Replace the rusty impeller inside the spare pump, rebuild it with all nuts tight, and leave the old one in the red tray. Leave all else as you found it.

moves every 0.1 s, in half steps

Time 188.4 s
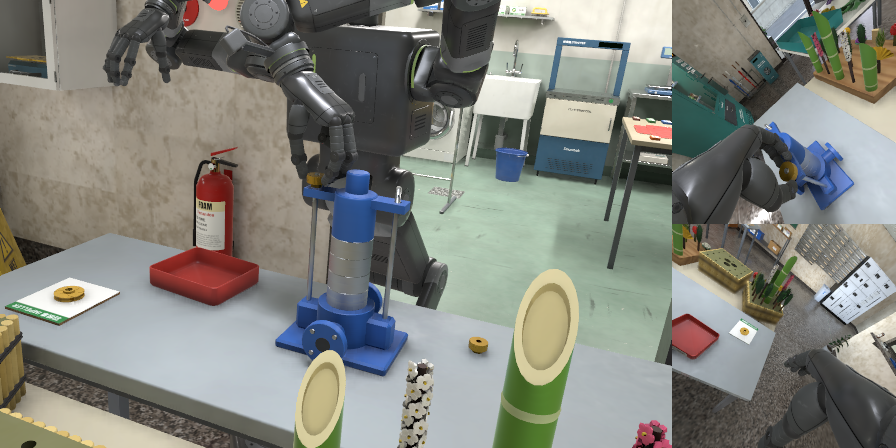C519 R408534559500600500450500413096t515488623i521606624m504606625r487607622l472604602e398521647 L500551454500600500418500557026t514474624i524432625m506435624r490457556l478458550e551478478

L505496498500620500500i500501500
L505498496500620500500m500497500e598496498
L501498497501622502500t500501500i500499500r500501502l500501501
L500498500500622500500m500499500r500502502l501502502e614520500
L501498502500620500500r500502502
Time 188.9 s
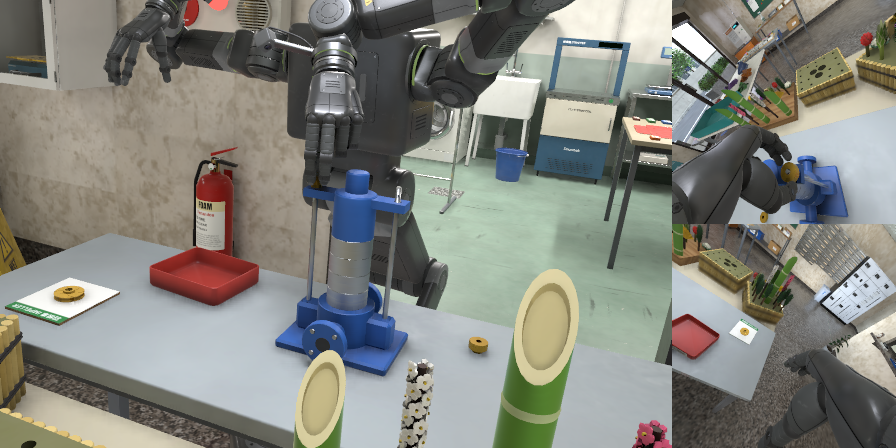C519 R408534559500600500450500413096t515488623i521606624m504606625r487607622l472604602e398521647 L501551454501600500506500600029t514476623i524432625m506431624r490458557l478459552e575478477

L503498501500618500500t501500501i500499501r500502503l501502503e614548504
L502500499501610502500i500498501r500501506l500501505
L501500497501602502500m500499501l500501504e578548507
L501500497501596502500r500500504
L501500497501592502500r500500502l501500502e540556496
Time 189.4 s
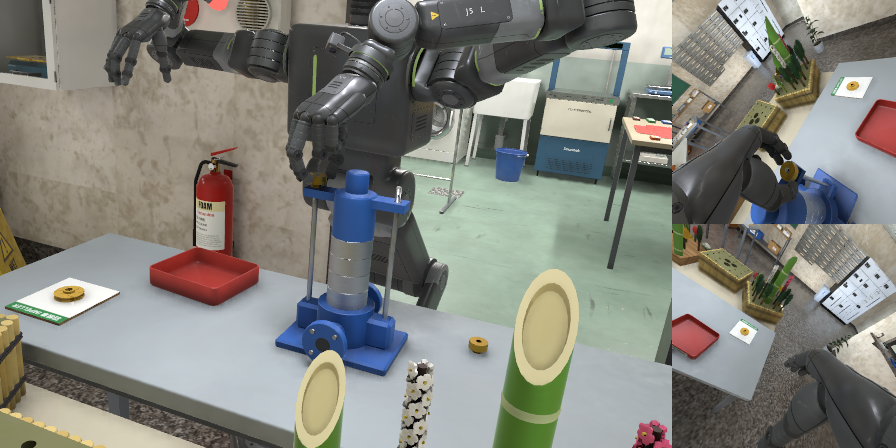C519 R408534559500600500450500413096t515488623i521606624m504606625r487607622l472604602e398522647 L501551454501600500582500558030t515476624i524431626m506430625r490460564l478461557e597489478

L501500497501590502500r500500502e526574484
L501500497500592500500r500500502l501500502e507584475
L501500497500594500500e489588470
L501500497500598500500l500500501e469578465
L500500500500606500500l500500501
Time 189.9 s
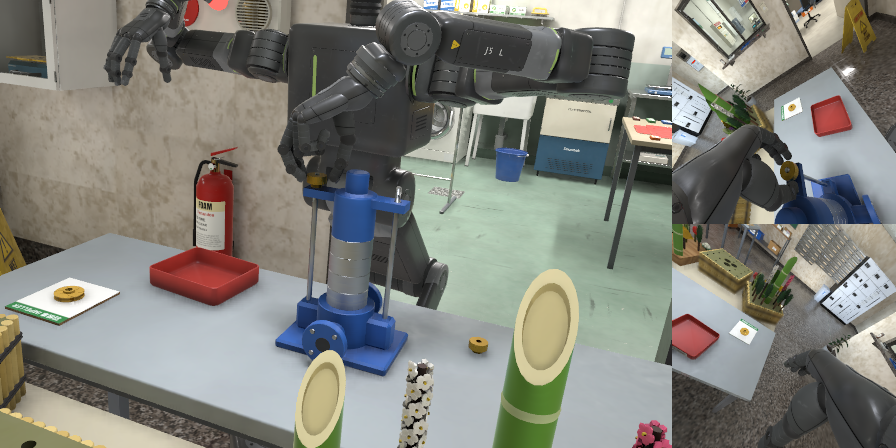C519 R408534559500600500450500413096t515488623i521606624m504606625r487607622l472604602e398522647 L501551454501600500600499492030t515476624i524431626m506430626r490460566l479461559e597508473

L500500500500612500500
L498498501501618502500
L500500500501620502500e398506473
L501502502500622500500e387492478
L501500502497622499500
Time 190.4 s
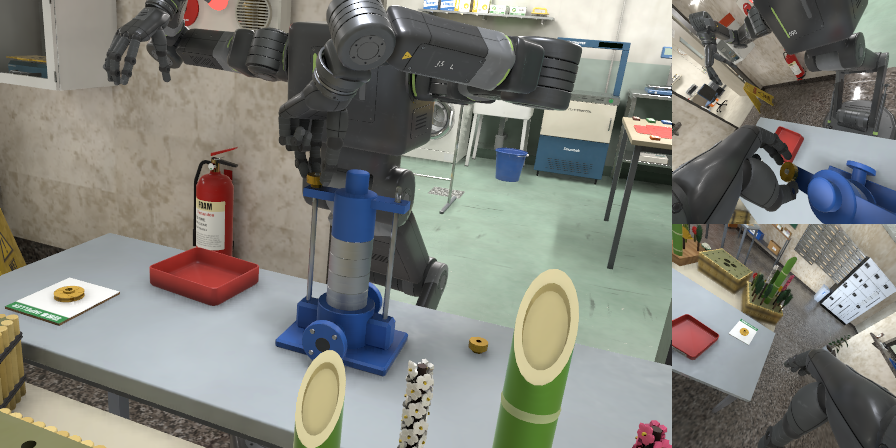C519 R408534559500600500450500413096t515488623i521606624m504606625r487607622l472604602e398521647 L501551454499600500540501408030t515476624i524431626m506430626r490460566l479461559e576513466

L501504502497622499500e389490492
L500500500499620498500e397464504
Re499498498 L502502499499610498500e411428516
L502500499497602499500e422406526
L505500498497572499500e450426525
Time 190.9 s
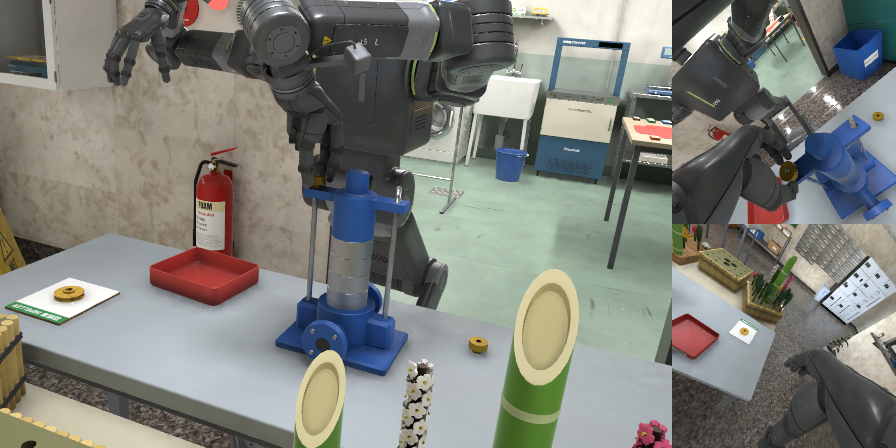C519 R408534559500600500450500413096t515488623i521606624m504606625r487607622l472604602e398521647 L500552454500600501450500413030t515476624i524431626m506430626r490460566l479461559e553502467

hold
hold
L505500498500500500500
hold
Lt500496500i500505500m500504500
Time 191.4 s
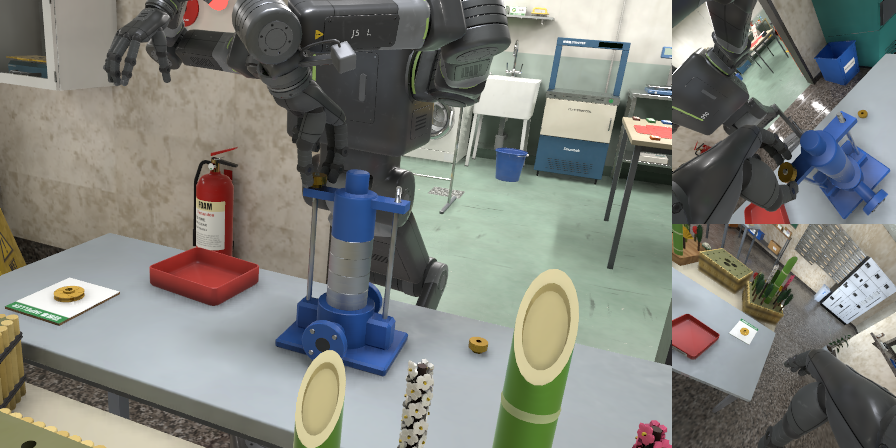C519 R408534559500600500450500413096t515488623i521606624m504606625r487607622l472604602e398521647 L501552454500600501443500417030t515476624i524431626m506430626r490460566l479461559e550497469

Lt500495500i500506500m500505500
Lt500495500i500506500m500505500
L503500501500498500500t500501500i500505500m500506500
L503500501500490500500t500497499i500502499m500501499
L503500501500474500500t501488497i499505498m500504498r500500498l500499499
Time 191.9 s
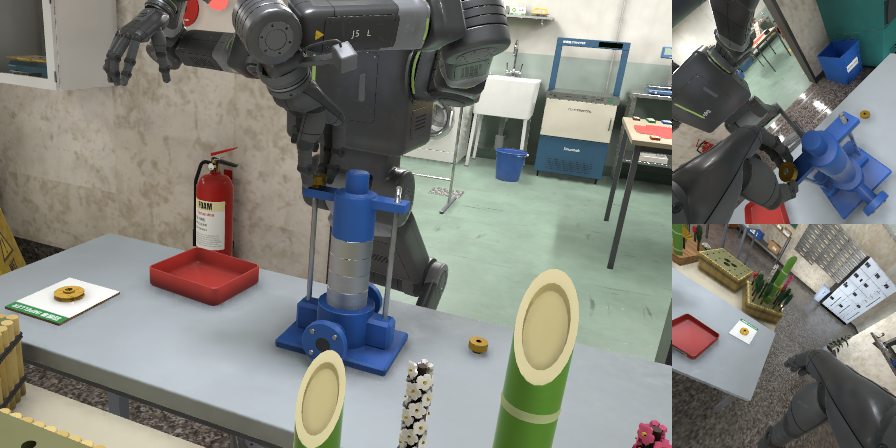C519 R408534559500600500450500413096t515488623i521606624m504606625r487607622l472604602e398521647 L501552454500600500445500416023t515475625i524437626m506437626r490460566l479461559e551497469

L502498499498450501500t502479494i498508497m500506497r500500497l501500497
L503498501500420500500t503477493i498510497m500508497e550500495
L503498501500396500500m500508497r500500497l501499497
L503498501500384500500i498511497m500508497r500500497l501499497
L503498501501382502500e612512501
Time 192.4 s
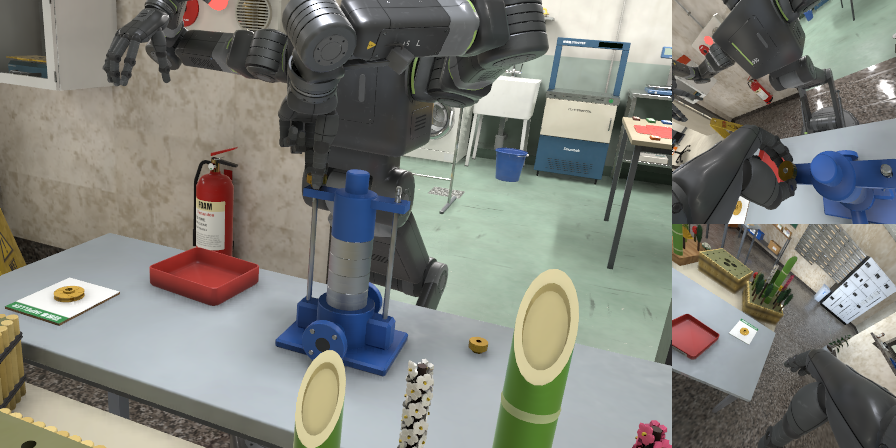C519 R408534559500600500450500413096t515488623i521606624m504606625r487607622l472604602e398522647 L500552454501600500510500401019t514472624i524437625m506437624r490460562l479460556e564498468

L503498501499380503500r500500497l500500498e619516506
L503498501499380503500
L503498501498382501500r500499497l500500498
L503498501500382500500e597478536
L503498501501386502500
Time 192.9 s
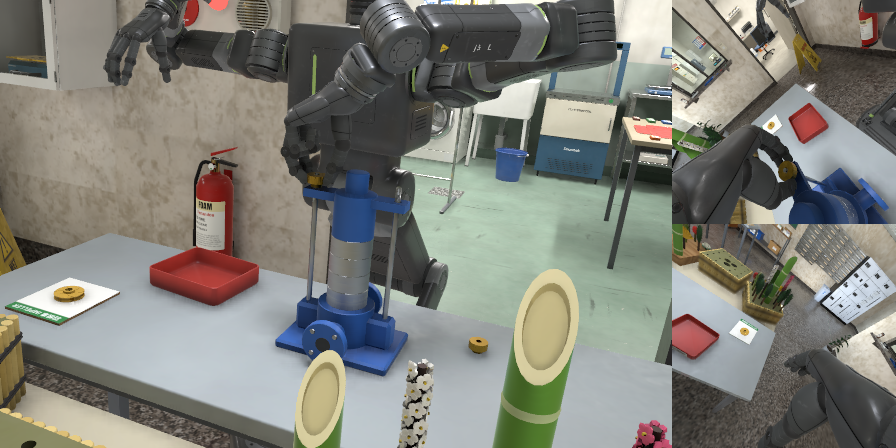C519 R408534559500600500450500413096t515488623i521606624m504606625r487607622l472604602e398522647 L500552454501600500593499464019t514472624i523437626m506437625r490459558l479460552e589498472

L503498501499394503500r500499498l500499499e555448541
L503498501498406501500
L503498501498416501500
L500498500498420501500e490422537
L503498501497426499500t505479494m499509496r499498499l500499499
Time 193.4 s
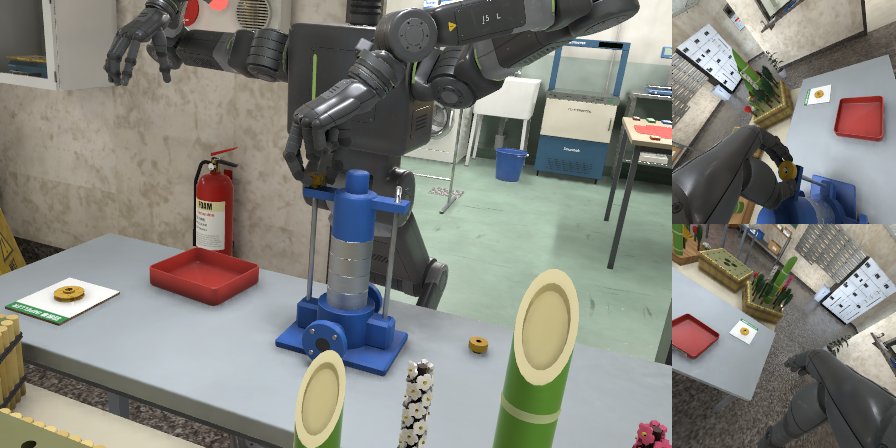C519 R408534559500600500450500413096t515488623i521606624m504606625r487607622l472604602e398521647 L500552454499600501593500538019t514471624i523437626m506437625r490458556l478459552e596484481

L503498501499428498500e471440524
L502498499499428498500e476474504
L502500499499420498500e474502485
L502500499499408498500e459518472
L502498499497394499500e440524463
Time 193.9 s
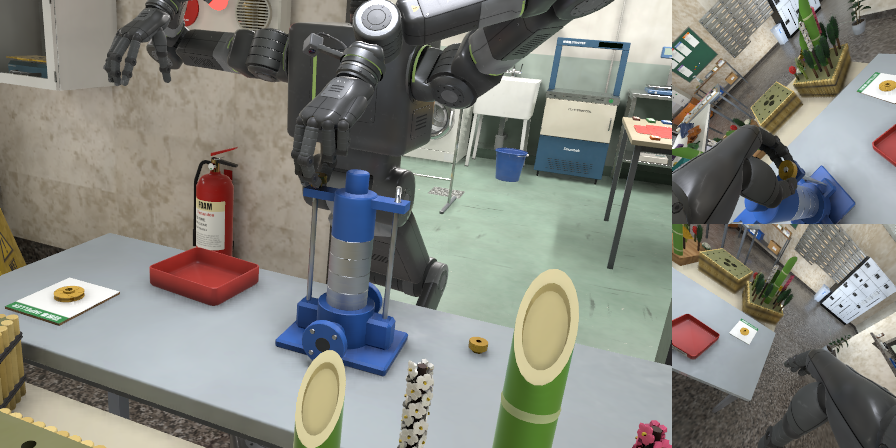C519 R408534559500600500450500413096t515488623i521606624m504606625r487607622l472604602e398521647 L501552454500600501556499583019t516471624i523436626m506437624r489457556l478458551e590478481

L500498500497386499500
L500498500499382498500
L500498500499382498500
L502498499499380498500e383482502
L502498499499380498500t502480494i499513496m500508497
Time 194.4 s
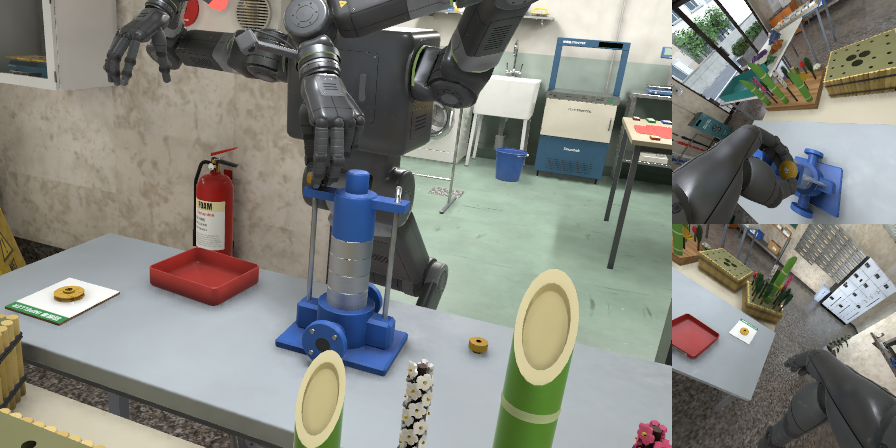C519 R408534559500600500450500413096t515488623i521606624m504606625r487607622l472604602e398521647 L501552454499600500462500592019t516471624i523436626m506438624r489457556l478458551e566477478

L502498499499382498500e405504503
L504498498500382500500e414504508
L504498498500382500500
L504498498500380500500
L502498499500398500500e458526494
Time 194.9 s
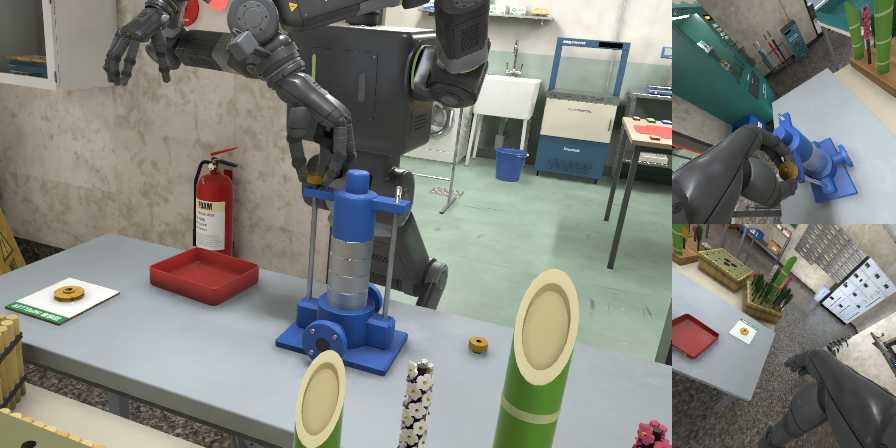C519 R408534559500600500450500413096t515488623i521606624m504606625r487607622l472604602e398521647 L500552454500600500400500508019t515471625i525437626m506438624r489457556l478458551e546479478

L504498498500440500500
L504498498500478500500
hold
hold
L504498498500504500500t503482494i498509496m500506497
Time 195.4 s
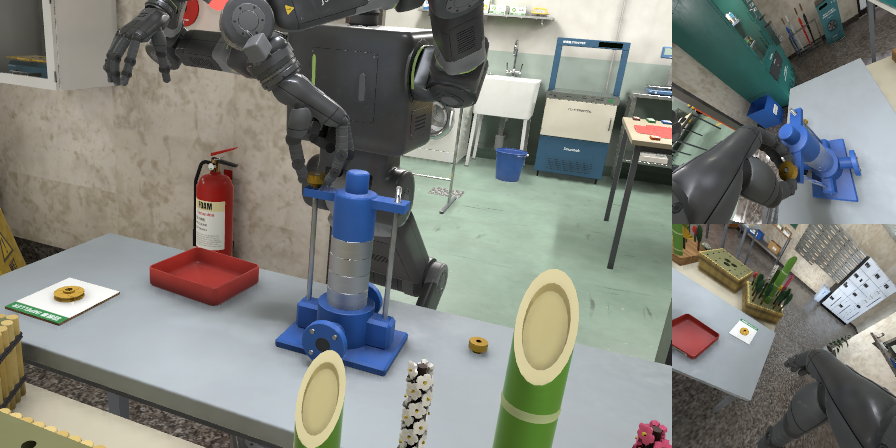C519 R408534559500600500450500413096t515488623i521606624m504606625r487607622l472604602e398521646 L500552454500600500400500490019t515472625i525438626m506438625r489457556l478458551e543481478

L504498498500506500500t501492498i499504499m500503499
L504496498500516500500t500501500i500499500m500499500
L504496498501530502500t500501500
L504496498501564502500t500501500i500498500m500498500
L502496499500596500500t500501500i500498500m500498500e537470510
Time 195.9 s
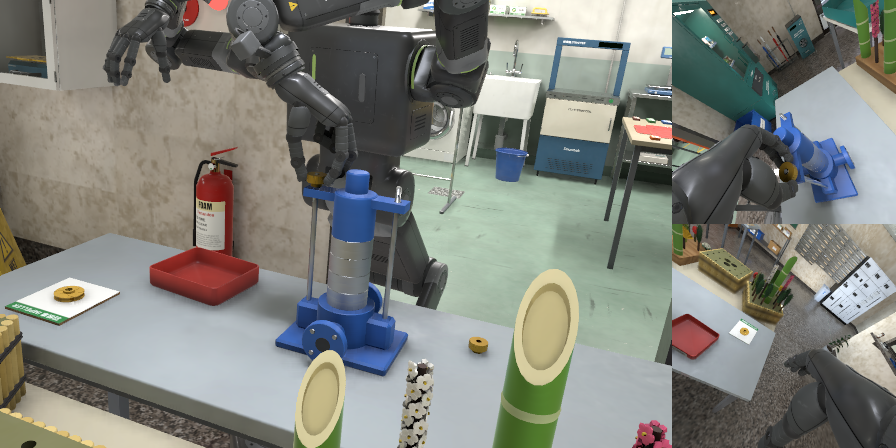C519 R408534559500600500450500413096t515488623i521606624m504606625r487607622l472604602e398521646 L501551454500600500401500513023t515474625i525436626m506436625r489457556l478458551e546479478

L503494501500614500500t500504500i500495500m500495500
L501494502500618500500i500494500m500494500r500501502l500501501
L503496501500620500500i499496500m501493501r500502506l501502505e586484501
L504500498500620500500t500500499m501493501r500502504l501502504
L504498498501620502500t500499500m501498501r500502507l501502506e608508498
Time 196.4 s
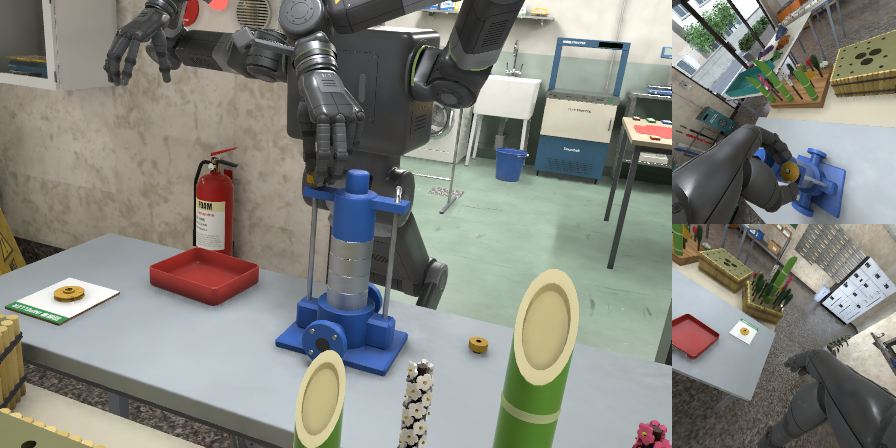C519 R408534559500600500450500413096t515488623i521606624m504606625r487607622l472604602e398522646 L501551454501600500466500594033t515477624i524430626m506429625r490459560l478460555e563475479

L500498500501620502500m500501500e622536490
L500498500501620502500t500499500r500501505l501500504
L502500499500620500500l501500502
L501498497500610500500
L501500497500602500500l500500501
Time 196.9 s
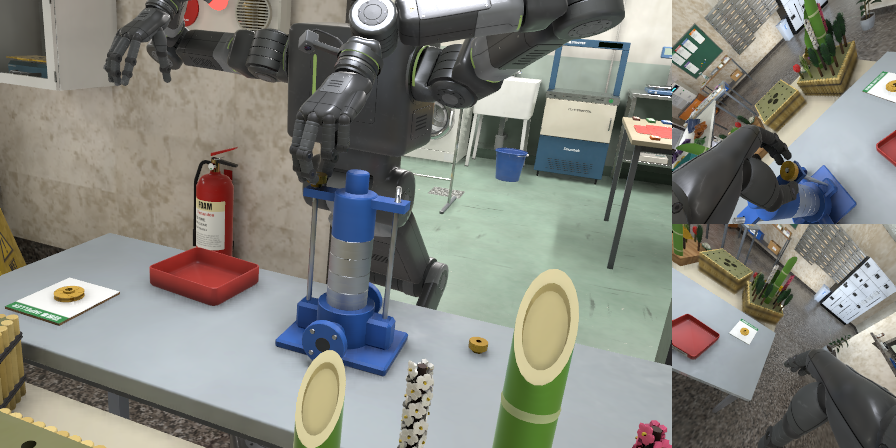C519 R408534559500600500450500413096t515488623i521606624m504606625r487607622l472604602e398522647 L501550454501600500552500586031t515476624i524430626m506430625r490460566l479461559e591486478

L501500497501596502500
L501500497501592502500
L501498497501590502500e524560489
L499500498501590502500e508578479
L501500497500594500500e489590470
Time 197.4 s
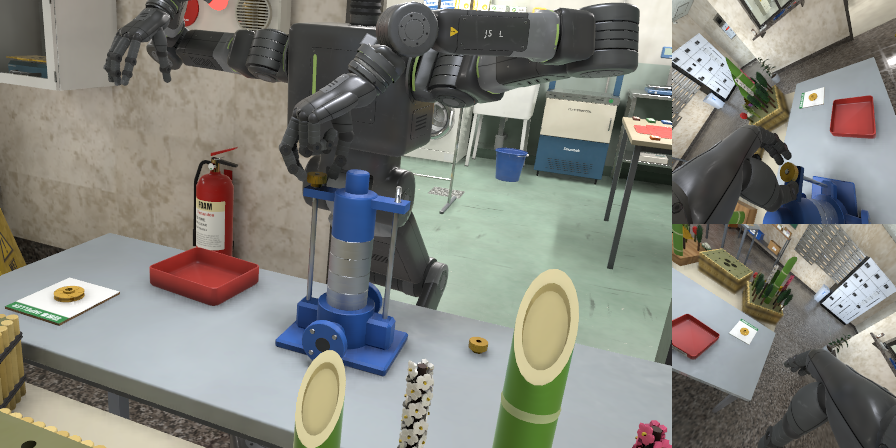C519 R408534559500600500450500413096t515488623i521606624m504606625r487607622l472604602e398522647 L500550454500600500599500517031t515476624i524430626m506430625r490460566l479461560e600500476

Re499500498 L501502497500600500500e468582466
L502500499500610500500
L500500500500616500500
L500498500500620500500
L498500501500622500500
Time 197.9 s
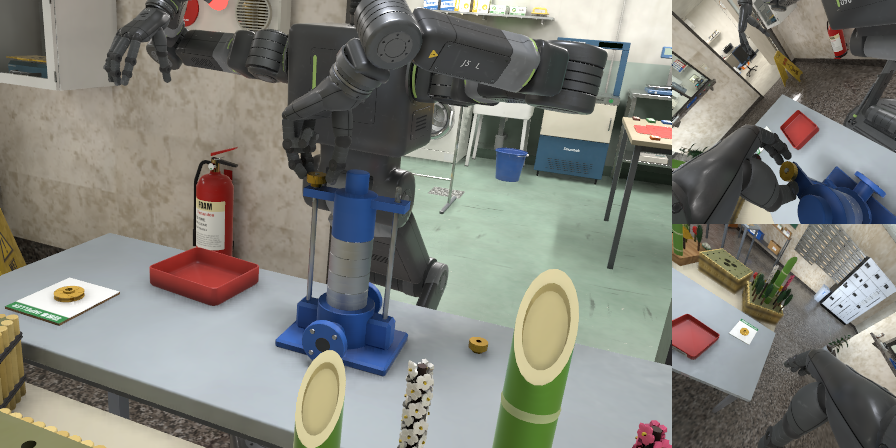C519 R408534559500600500450500413096t515488623i521606624m504606625r487607622l472604602e398522647 L501551454500600500571500430031t515476624i524430626m506430625r490460566l479461560e586513468

L499502503500622500500e391494481
L501502502500622500500
L502500499498622501500e390482494
L500502500497618499500e401460504
Re498502496 L502502499497610499500e414418518
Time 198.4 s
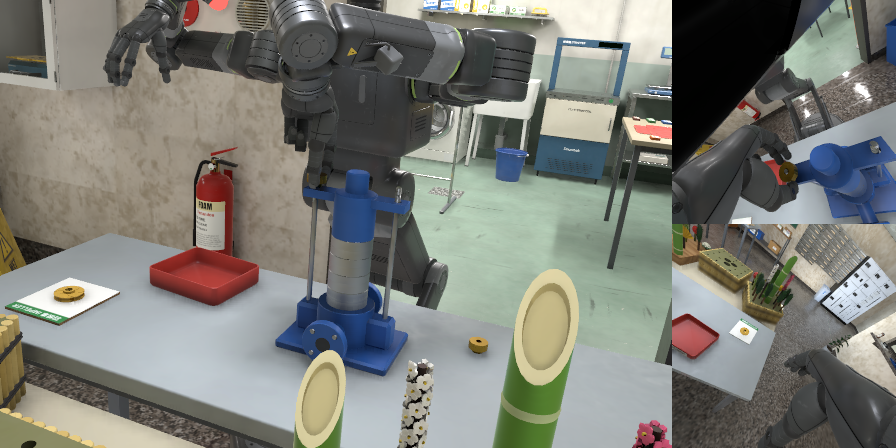C519 R408534559500600500450500413096t515488623i521606624m504606625r487607622l472604602e398522646 L500552454499600501488501401031t515476624i524430626m506430625r490460566l479461560e560511465

L504498498497600499500e427398528
L505498498499568498500e451430524
L504500500499532498500
hold
hold
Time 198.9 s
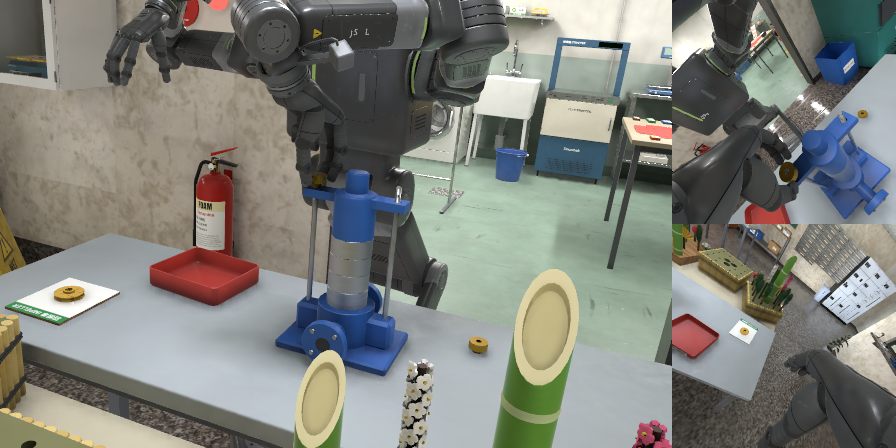C519 R408534559500600500450500413096t515488623i521606624m504606625r487607622l472604602e398521647 L501552455500600500443500418031t515476624i524430626m506430625r490460566l479461560e550498469

hold
Lt500496500i500506500m500504500
Lt500495500m500505500
L502498499500498500500i500506500m500505500
L502498499500492500500t500501500i500505500m500505500
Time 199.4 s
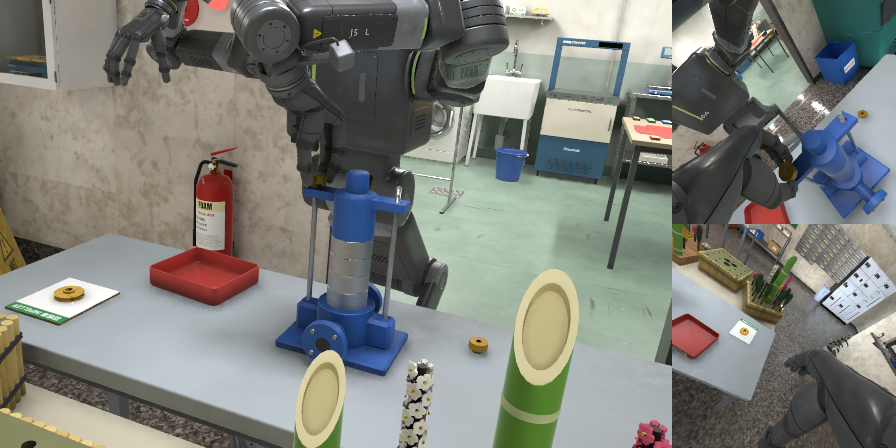C519 R408534559500600500450500413096t515488623i521606624m504606625r487607622l472604602e398521647 L500552454500600500444500417023t515474625i524436626m506435625r490460566l479461560e550498469

L503498501500476500500t500498500i500502500m500501500
L503498501501456502500t501491498i499505499m500503499r500500499l500500499e523496498
L503500501499426503500t501486497i499505498m500504498r500500497l501500497
L502498499498400501500t501489497i499504498m500503498e567496494
L503498501500386500500t501488497i499505498m500504498r500500497
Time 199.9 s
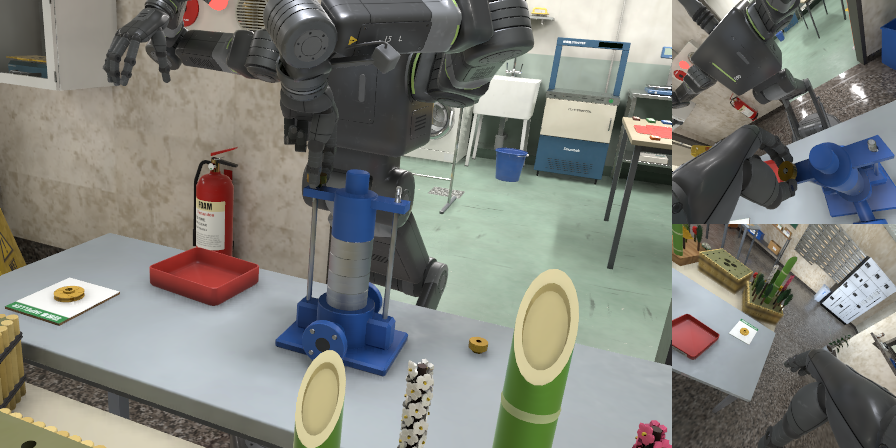C519 R408534559500600500450500413096t515488623i521606624m504606625r487607622l472604602e398522646 L500552454500600499497499400020t515472624i524437625m506436625r490460563l479461557e558497468

L503498501500382500500t502487496i499506498m499505498r500500497l501499497e606516497
L503498501501382502500t502486496i499507498m499506498
L503496501501380502500t503484495i499508497m499507497r500500497
L502496499501382502500t503482495i498509497m500508497r500499497l500500498
L502496499500382500500t503480494i498510497m500509497l500500498e596480534
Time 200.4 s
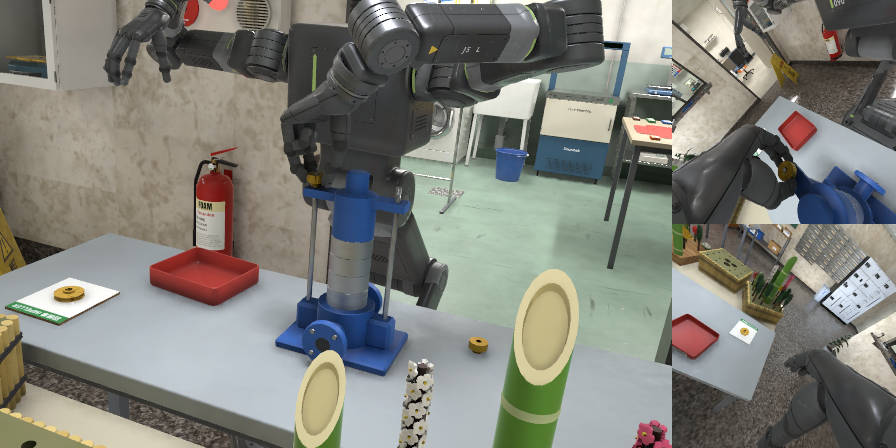C519 R408534559500600500450500413096t515488623i521606624m504606625r487607622l472604602e398522647 L500552454501600500582500443019t515471624i524438625m506436625r490460559l479460554e584499470

L502496499498386501500r500499497l500500498
L500498500498392501500t503481494l500499498e560452541
L500498500499402503500m500510496r500499498
L500496500501412502500
L502498499500418500500e490420537
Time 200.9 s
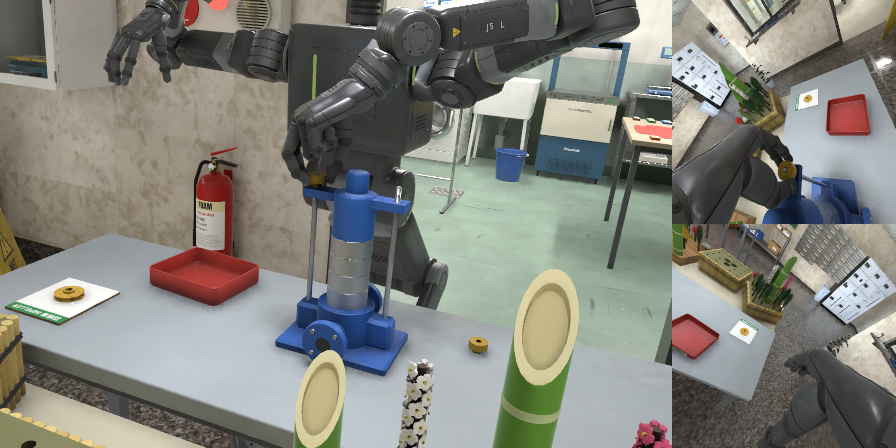C519 R408534559500600500450500413096t515488623i521606624m504606625r487607622l472604602e398522647 L500552454500600500597500523019t515471624i524437625m506436625r490459557l478459551e597488479

L502498499500422500500r500498499l500499499
L502498499500424500500e468432527
L502498499502426499500e473470508
L502498499502422499500e474498490
L502498499499408498500e462516473
